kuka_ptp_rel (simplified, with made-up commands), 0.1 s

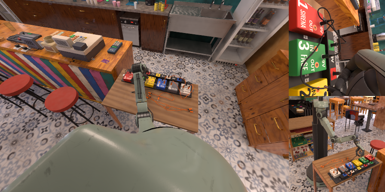R joints -46 30 90 -20 -78 -27, 623 424 121, 44 -35 -82, 56 83 -5, 0, tips 22 42 128, 25 66 131, 8 54 76, -14 51 67. Torso joints 625. Base. Head 38 57. Camera 86 43 772, 44 34 -84, 61 -79 0

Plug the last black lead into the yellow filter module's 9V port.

PTP_REL {A1 0.45, A2 -1.13, A3 0.16, A4 -0.84, A5 4.83, A6 -4.90}
